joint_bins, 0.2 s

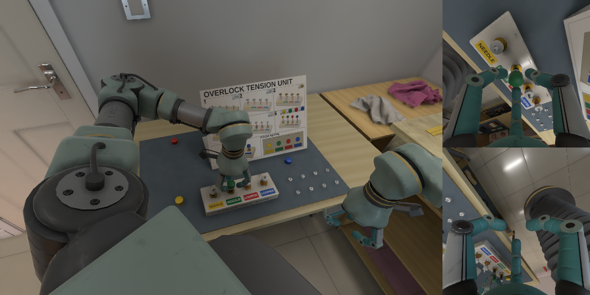R joints 89 12 -103 97 -120 91 51, 464 1 137, 0 0 -100, -99 -12 0, 36, tips 0 -26 132, 23 13 133, -23 13 133. L joints 66 66 -85 126 -138 98 93, 361 316 95, 0 0 -100, 46 89 0, 35, tips 0 26 147, 22 -12 147, -22 -12 146. Torso joints 388. Base. Head 47 46. Camera 81 61 663, 47 50 -73, 73 -68 0

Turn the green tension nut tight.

128 128 128 128 128 128 128 65 128 128 128 128 128 128 128 128 128 114 127 144 128 123 136 205 63 128 128 128 128 128 128 128 128 128 128 128 128 128 128 128
